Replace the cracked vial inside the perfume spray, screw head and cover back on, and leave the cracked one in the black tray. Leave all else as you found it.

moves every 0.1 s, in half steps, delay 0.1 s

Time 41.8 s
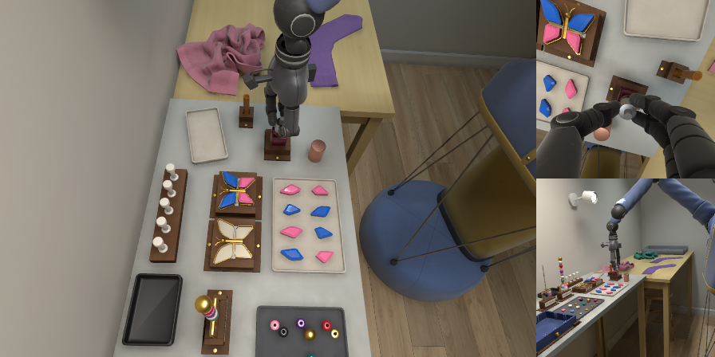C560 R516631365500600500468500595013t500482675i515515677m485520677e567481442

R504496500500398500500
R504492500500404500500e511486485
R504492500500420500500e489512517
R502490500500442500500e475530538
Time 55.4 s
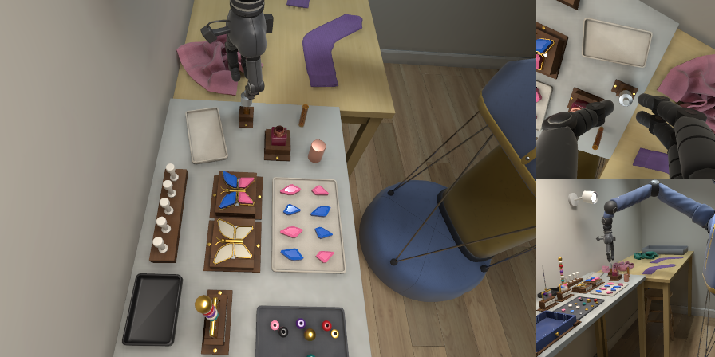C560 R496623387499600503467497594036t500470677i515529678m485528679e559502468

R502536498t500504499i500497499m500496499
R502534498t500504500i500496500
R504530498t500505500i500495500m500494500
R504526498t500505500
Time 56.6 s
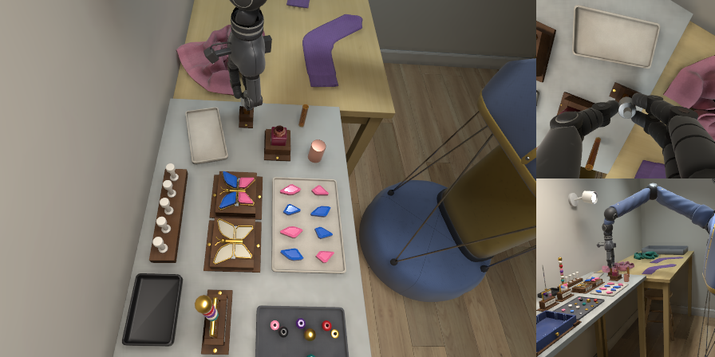C560 R496634387499600503467497594017t500480677i515519678m485520678e555507467

R502472498i500493497m500491497
R502448498
R504430498i500494498
R510426499e522466502
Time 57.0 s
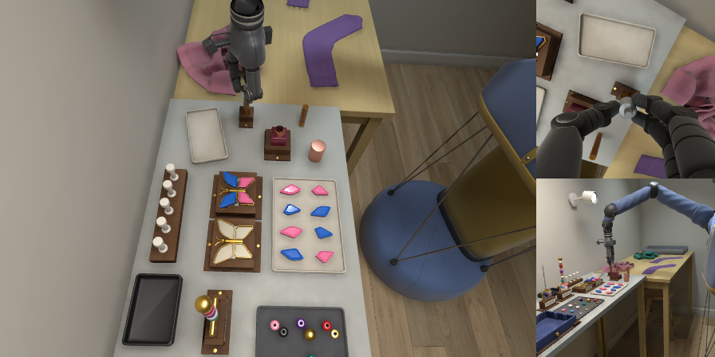C560 R497625387499600503467497594016t500481676i515518677m485520678e558503468

R537438493e525466510
R569458490500500500500e524474520
R597478488
R611492487t500511496i500493498m500489496
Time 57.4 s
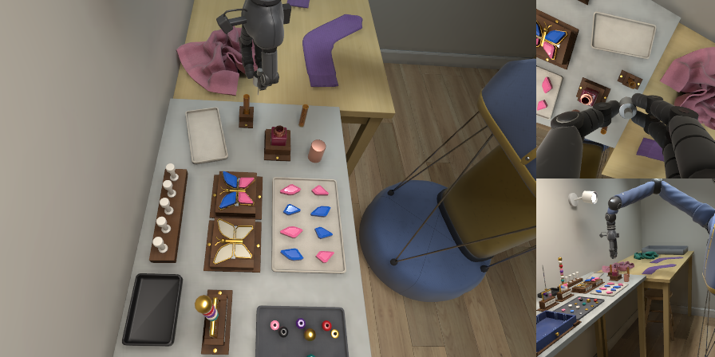C560 R509616385498600503467497594016t500481676i515518677m485520678e564496472

R616500485t500512495i500492497m500488496
R608502485t500514495i500491497m500487496e513496519
R579512486e503500510
R547522492t500513495
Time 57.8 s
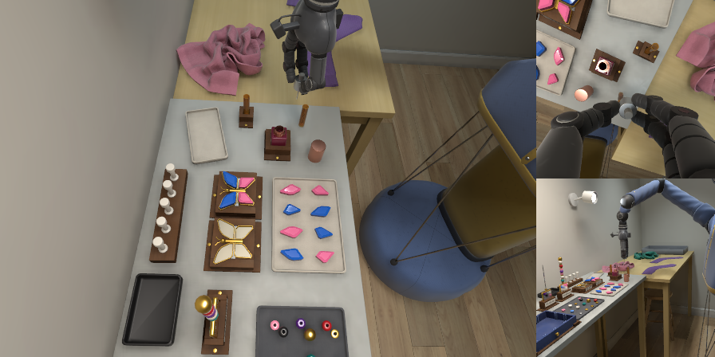C560 R530617382498600503467497594015t500481676i515518677m485519678e567495476

R520518496
hold
hold
hold
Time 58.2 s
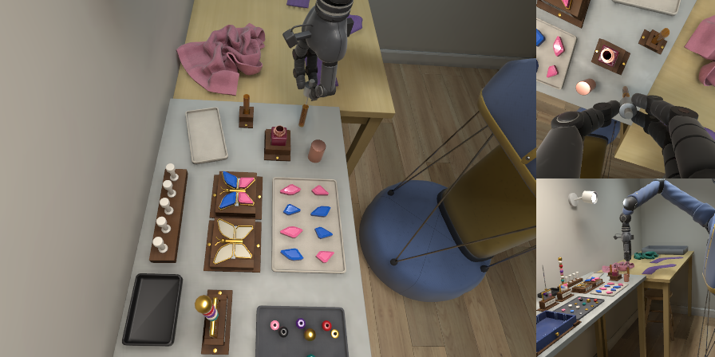C560 R532620382499600503467497594015t500481676i515518677m485519678e566496476

hold
R502512496
R500526496
R500538498
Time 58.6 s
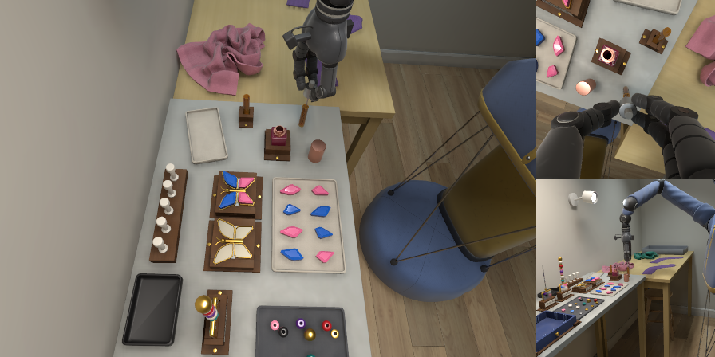C560 R532621382499600503467497594015t500481676i515518677m485519678e565497476

R502544498
R504548498
R504548498e482528497
R502538498
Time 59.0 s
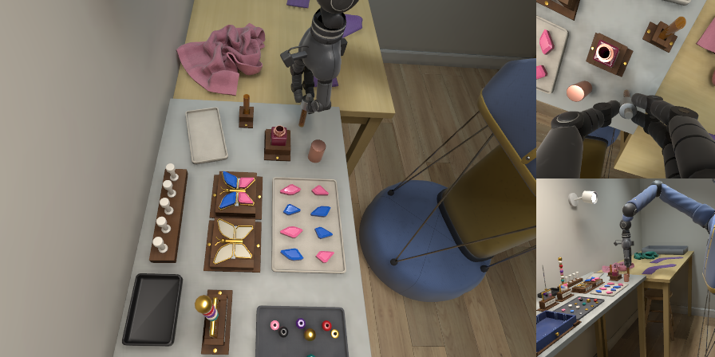C560 R532633382499600503467497594015t500481676i515518677m485519678e560503475

R502524498
R502510500
hold
hold
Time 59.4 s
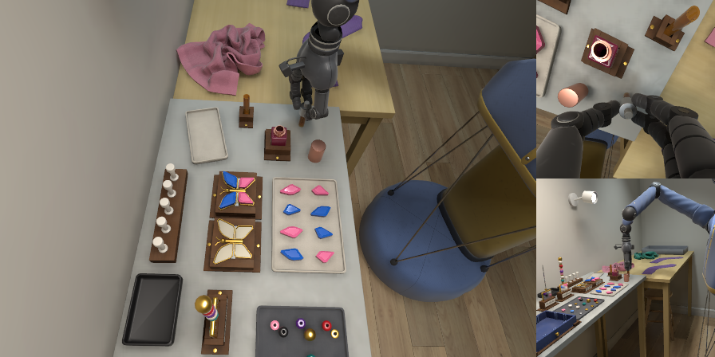C560 R532636382499600503467497594015t500481676i515518677m485519678e559505474

hold
Rt500507498i500496499m500493498
R502498498500498500500t500499500i500499500m500499500
R502498498500496500500t500498500i500501500m500501500
R502496498500496500500t500498500i500503500m500503500
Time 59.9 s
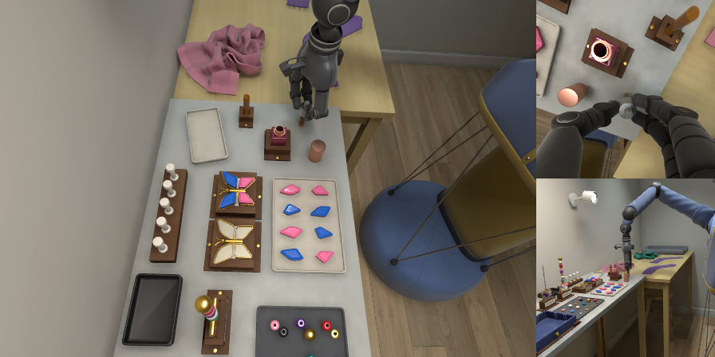C560 R532636382499600503466497594017t500480677i515518678m485520679e559505474

R502480498t500497500i500504500m500504500
R502458498t500492500i500509500m500509500
R494442500i500508500
R480440500t500501499i500499500m500499499e518472503
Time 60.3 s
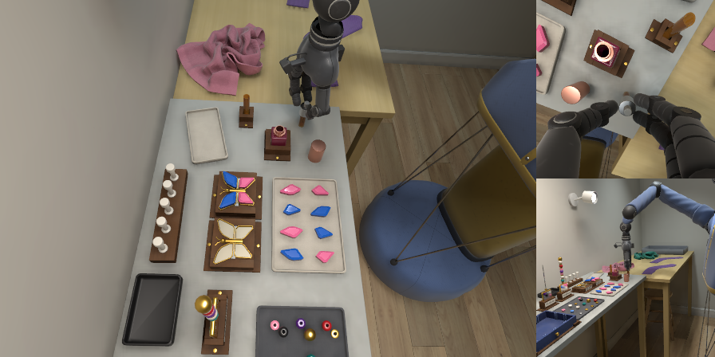C560 R532632382499600503465497593026t500475677i515523678m485524679e561503475

R450458504t500504500i500496500e507484491
R421482508502502500500i500496500e493500483
R405498510m500497500e484512479
R405498512502502502500
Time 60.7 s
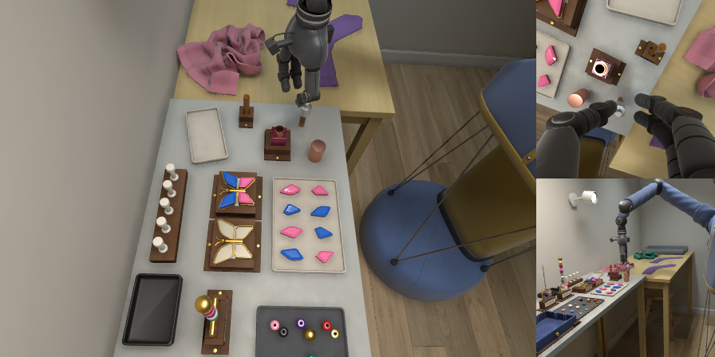C560 R519624383499600503465497594025t500476677i515523678m485524678e562500473

R411496511504502504500
R419496508
R437502505502502502500
R459508505
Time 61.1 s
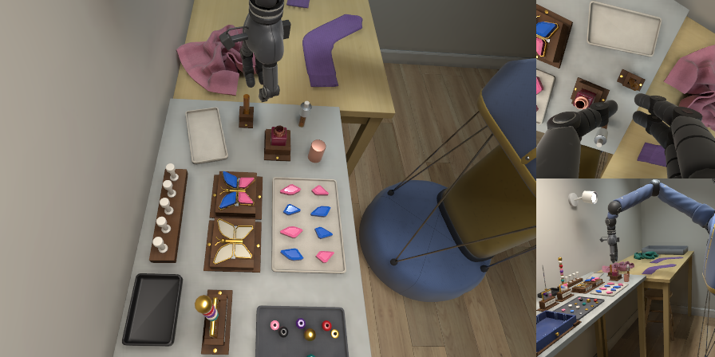C560 R502624386499600505466495594024t500476677i515523678m485523678e559501468

R482506501
hold
hold
hold
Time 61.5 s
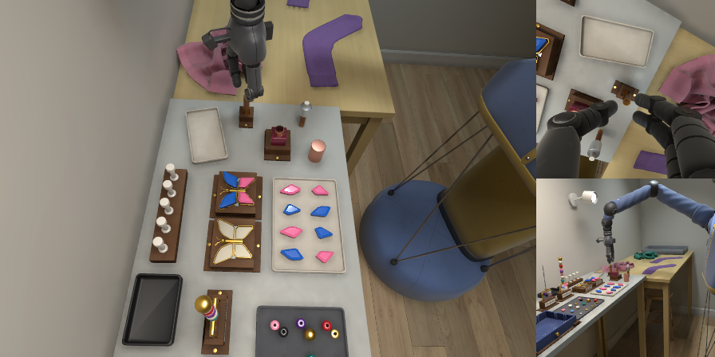C560 R497626386499600505467495594024t500476677i515523678m485522678e557503466

hold
hold
R502514498t500502500m500499500
R502530498t500503499i500499500m500498500
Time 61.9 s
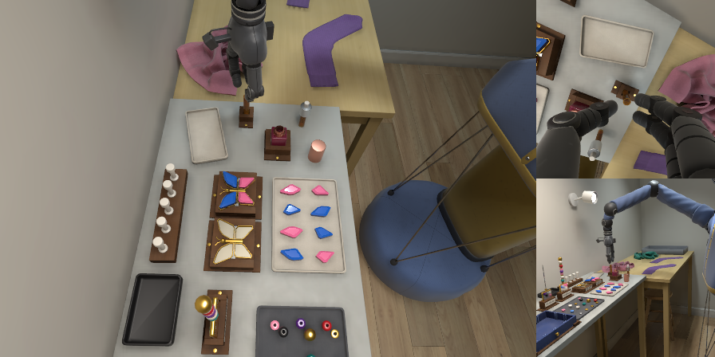C560 R497626386498600505467495594024t500476677i515523678m485522678e557503466

R502536498t500505500i500496500m500495500e488520495
R502528498t500505500m500495500
R504514498i500496500m500495500
Rt500505500i500496500m500495500
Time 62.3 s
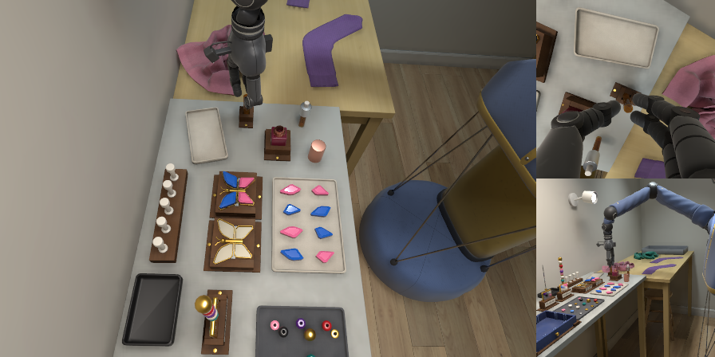C560 R497633386499600505467495594014t500482676i515519678m485517678e555506466

Rt500505500i500496500m500495500
Rt500505500i500496500m500495500
Rt500505500i500496500m500495500
Rt500505500i500496500m500495500
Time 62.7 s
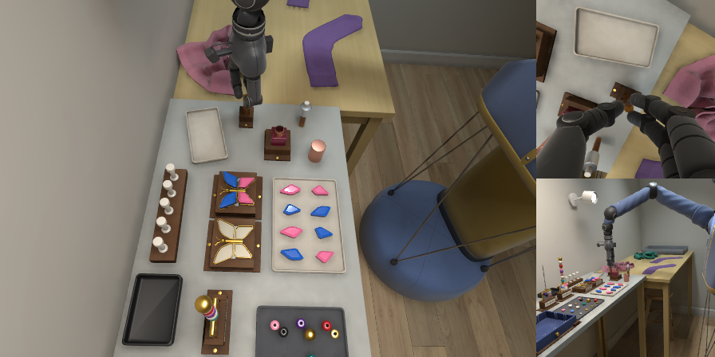C560 R497633386498600505467495594005t500487677i515515678m485513678e556506466

Rt500499500i500496500m500494500
Rt500502499i500499500m500498499
R502494498t500504498i500499499m500498498
R502474498t500506498i500499499m500498498
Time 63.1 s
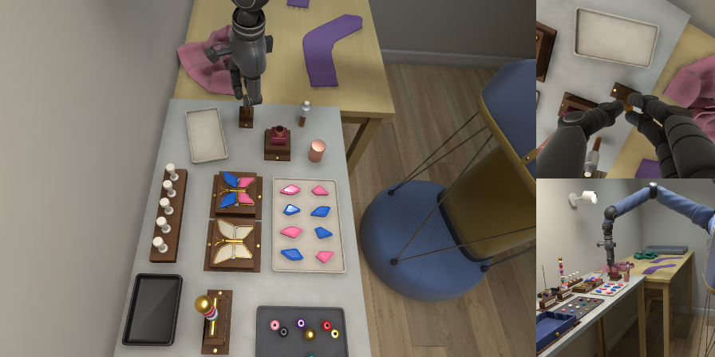C560 R497633386498600505467495594002t500487677i515513678m485511679e556506466

R504448498
R506422496
R513414487
R537436461
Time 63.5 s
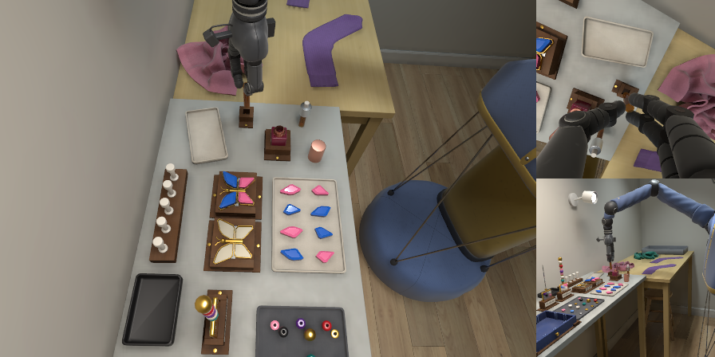C560 R498619385498600505467495594001t500489677i515514678m485511678e560499466

R562468433e503478466
R575492420e495486457
R573498420e491492457
R559504437
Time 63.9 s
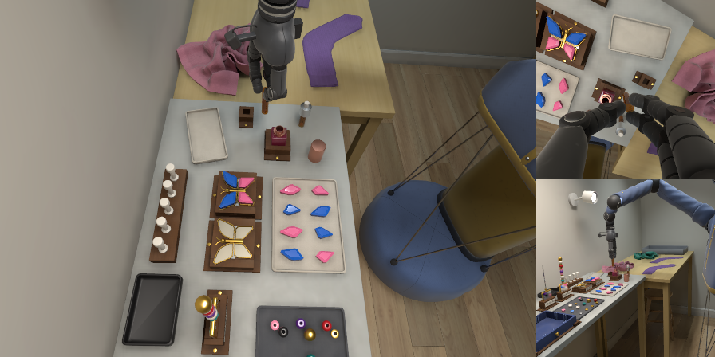C560 R510615372498600505467494594001t500489677i515514678m485511678e560496461

R540506457
R522506480
hold
hold
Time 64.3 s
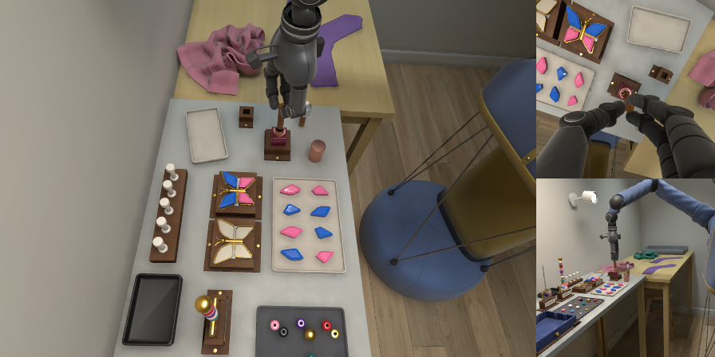C560 R517617365498600505467495594001t500489677i515514678m485511678e559495455

hold
R502502498
R500508498
R500512498
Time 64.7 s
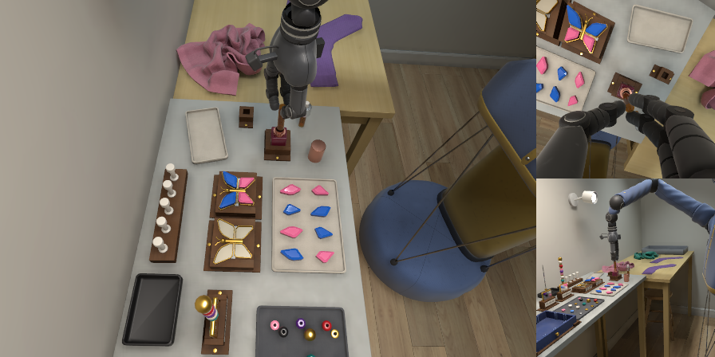C560 R516618365498600505467495594001t500489677i515514678m485511678e558496455

R502512498
R502516498
R502522500
R502530498
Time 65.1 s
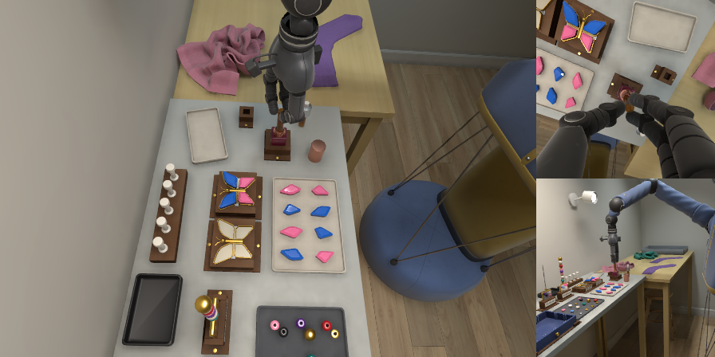C560 R516621365498600505467495594001t500489677i515514678m485511678e557498455

R502534498
R502534498
R502532498i500497499
R504526498
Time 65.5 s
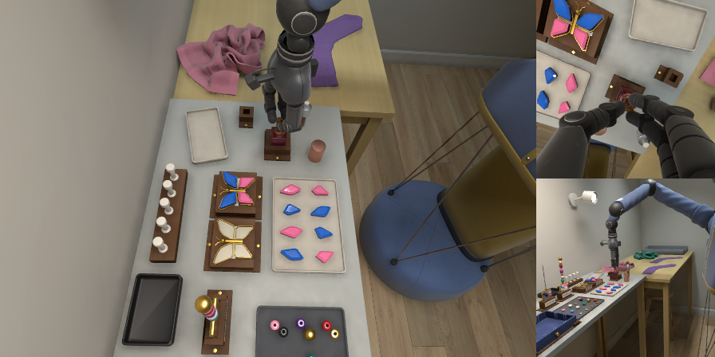C560 R516629365499600505467495594001t500489677i515514678m485511678e555502455

R504516498
R502506500
hold
hold
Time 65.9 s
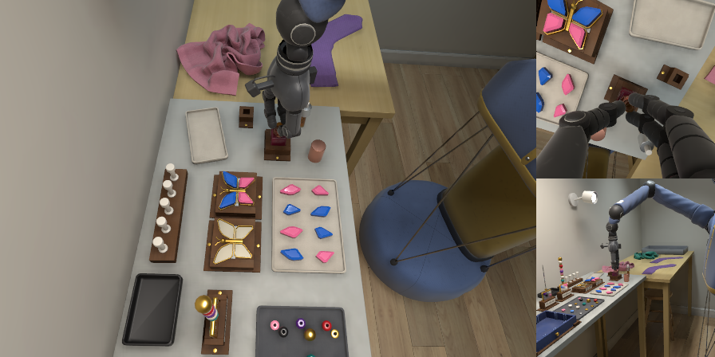C560 R516632365498600505467495594001t500489677i515514678m485511678e553504455

hold
R502498498500498500500t500502500i500499500m500498500
Rt500501500i500500501m500500501
R502498498500496500500t500499500i500502500m500502500
R502496498t500497500i500503500m500503500
